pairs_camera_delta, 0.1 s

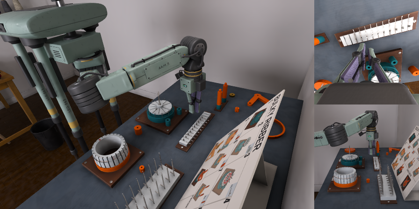R 146 15 743, 11 83 54, -78 41 -47, 7. Base. Camera 516, -11 -82 -55

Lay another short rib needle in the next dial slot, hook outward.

position x=+40 y=+12 z=+7 rotation rx=-0.8 ry=-10.1 rz=-6.9 grip=+2 | base forward=+0 left=+0 turn_left=+0.0
